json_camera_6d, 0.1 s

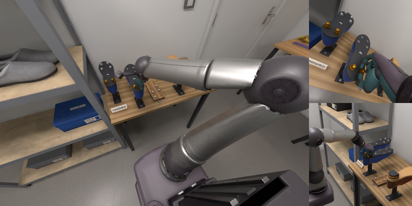R -78 -92 649, 0 61 80, -25 -77 58, 5, tips 15 33 106, 19 62 109, 6 43 65, -10 40 58, -21 40 53. Base. Camera 626, 0 -61 -79
{"arm": {"position": [-0.078, -0.092, 0.649], "rotation": [-0.967, 0.200, -0.156, -0.253, -0.771, 0.585], "gripper": 0.005, "thumb": [0.015, 0.033, 0.106], "index": [0.019, 0.062, 0.109], "middle": [0.006, 0.043, 0.065], "ring": [-0.010, 0.040, 0.058], "little": [-0.021, 0.040, 0.053]}, "base": [0.000, 0.000, 0.000]}

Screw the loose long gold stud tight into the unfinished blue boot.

{"arm": {"position": [-0.075, -0.091, 0.651], "rotation": [-0.976, 0.172, -0.130, -0.216, -0.774, 0.595], "gripper": 0.003, "thumb": [0.015, 0.032, 0.106], "index": [0.019, 0.062, 0.109], "middle": [0.006, 0.043, 0.067], "ring": [-0.009, 0.040, 0.059], "little": [-0.021, 0.039, 0.054]}, "base": [0.000, 0.000, 0.000]}
